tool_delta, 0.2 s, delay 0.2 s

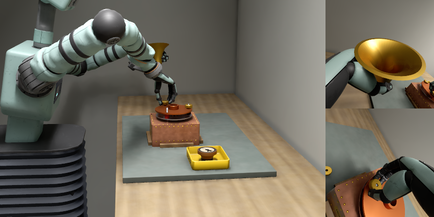R 6 381 1592, 0 100 0, 87 0 49, 18, tips 13 23 104, 20 54 105, 5 53 105. L -23 285 1970, 9 31 -95, -100 0 -9, 28, tips 13 -19 104, 20 -58 106, 5 -60 105. Base. Camera 1363, 0 25 97, 100 1 0

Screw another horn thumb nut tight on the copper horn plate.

R501498501501500560485t501515495i499494498m500492497 L500500500500500500485t501488497i499506498m501506498
